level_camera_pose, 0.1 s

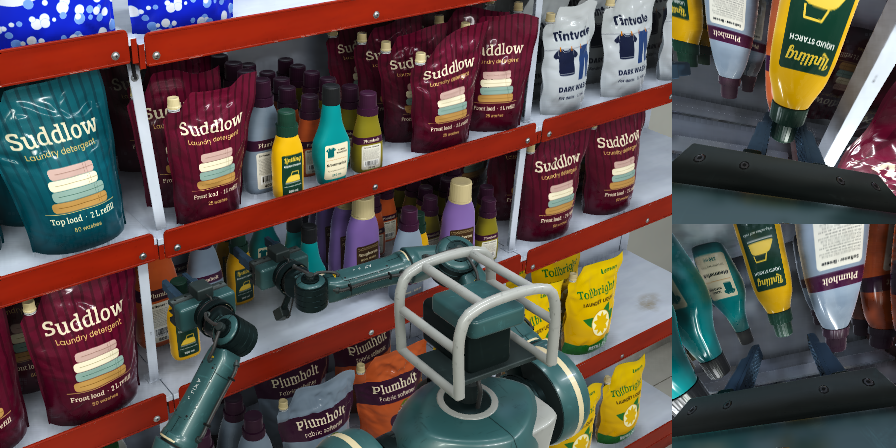R -165 918 1616, -58 -1 81, -81 0 -58, 64. L -293 893 1437, -60 0 80, -80 0 -60, 31. Base. Camera 2121, 0 47 88, 100 0 0
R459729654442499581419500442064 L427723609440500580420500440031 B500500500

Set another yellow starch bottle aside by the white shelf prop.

R458729655442499581419500442064 L427723609440500580420500440000
